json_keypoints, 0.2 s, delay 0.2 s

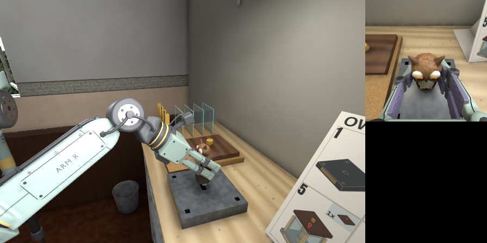R 813 -129 100, 76 13 -64, 17 -99 0, 44. Base. Camera 705 -533 378, 11 93 -35, 99 -12 -1
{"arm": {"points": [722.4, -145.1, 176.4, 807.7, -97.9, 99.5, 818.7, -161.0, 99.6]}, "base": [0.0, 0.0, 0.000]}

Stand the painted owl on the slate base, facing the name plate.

{"arm": {"points": [723.5, -149.5, 174.6, 809.2, -104.1, 97.6, 819.5, -164.3, 97.9]}}
